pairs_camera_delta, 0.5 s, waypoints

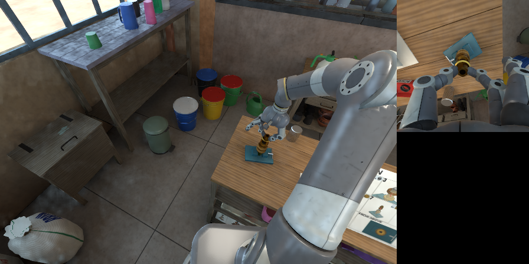R 337 16 903, 0 64 77, -70 -55 46, 17, tips 0 -22 175, 30 95 176, 0 18 177, -30 95 176. Base. Head 4 50. Camera 1724, 0 -64 -77

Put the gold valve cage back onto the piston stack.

position x=+0 y=+1 z=+0 rotation rx=-0.2 ry=+37.6 rz=+45.4 grip=-15 thumb thumb_x=+0 thumb_y=+29 thumb_z=-14 index index_x=+0 index_y=+0 index_z=+0 middle middle_x=+0 middle_y=-43 middle_z=-25 ring ring_x=+0 ring_y=+0 ring_z=+0 | base forward=+0 left=+0 turn_left=+0.0
